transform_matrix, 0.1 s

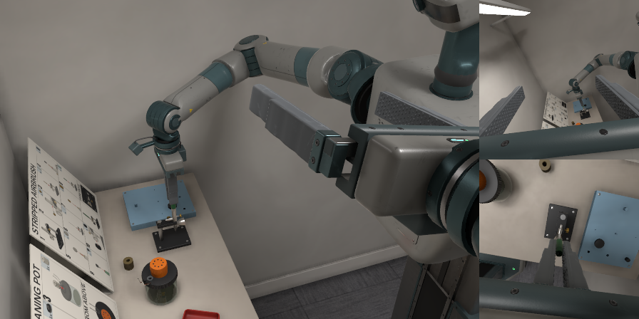R 455 -489 159, 0 0 -100, 5 -100 0, 12. L 418 239 842, 7 -98 -16, -97 -3 -24, 128. Base. Camera 629 604 1078, -26 -77 -59, -95 32 0
right matrix: 0.999 0.053 0.000 0.455 0.053 -0.999 0.004 -0.489 0.000 -0.004 -1.000 0.159; gripper: 0.012
left matrix: -0.229 -0.971 0.072 0.418 -0.174 -0.033 -0.984 0.239 0.958 -0.238 -0.161 0.842; gripper: 0.128
base: 0.000 0.000 0.000

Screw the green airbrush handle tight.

right matrix: 0.837 -0.548 0.001 0.455 -0.548 -0.837 0.003 -0.489 -0.001 -0.003 -1.000 0.160; gripper: 0.000
left matrix: -0.228 -0.971 0.072 0.418 -0.172 -0.033 -0.985 0.240 0.958 -0.237 -0.160 0.842
